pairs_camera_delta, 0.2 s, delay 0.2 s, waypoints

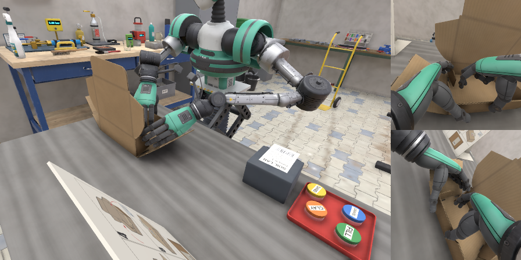R -155 -29 742, -2 84 55, -5 54 -84, 76, tips 15 2 125, 24 92 125, 6 92 125, -10 40 66, -22 39 59. L -130 -4 697, -71 37 60, 50 -34 80, 96, tips 15 24 117, 23 -119 117, 5 -117 119, -12 -118 115, -29 -115 94. Base. Camera 409, 7 -87 -49

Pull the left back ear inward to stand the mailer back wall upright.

R: position x=+0 y=-27 z=-1 rotation rx=+0.1 ry=+0.0 rz=+0.0 grip=-10 thumb thumb_x=-1 thumb_y=-1 thumb_z=+0 index index_x=-1 index_y=-12 index_z=+0 middle middle_x=+0 middle_y=-12 middle_z=+0 ring ring_x=+0 ring_y=+1 ring_z=-1 little little_x=+0 little_y=+1 little_z=+0 | L: position x=+0 y=+7 z=+3 rotation rx=+1.5 ry=+0.6 rz=-1.2 thumb thumb_x=+0 thumb_y=+0 thumb_z=+0 index index_x=-7 index_y=+8 index_z=+3 middle middle_x=+0 middle_y=+1 middle_z=+0 ring ring_x=+0 ring_y=-1 ring_z=-1 little little_x=+0 little_y=-1 little_z=-1 | base forward=+0 left=+0 turn_left=+0.0
